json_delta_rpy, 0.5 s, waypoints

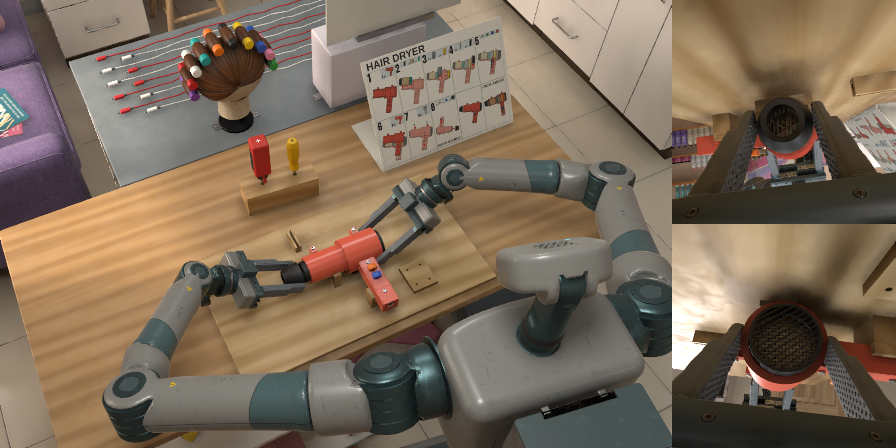R 564 85 66, -11 76 -64, -99 -14 0, 83. L 534 291 59, 13 -85 -50, 99 15 1, 57. Base. Camera -367 462 1502, 57 -17 -80, -29 -96 0

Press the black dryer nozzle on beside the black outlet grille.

{"right": {"position": {"x": 0.2, "y": 0.0, "z": 0.2}, "rotation": {"roll": 0.0, "pitch": -0.1, "yaw": -0.1}, "grip": 0.57}, "left": {"position": {"x": 1.9, "y": -12.6, "z": -0.4}, "grip": 0.35}, "base": {"forward": 0.2, "left": 0.1, "turn_left": 0.0}}
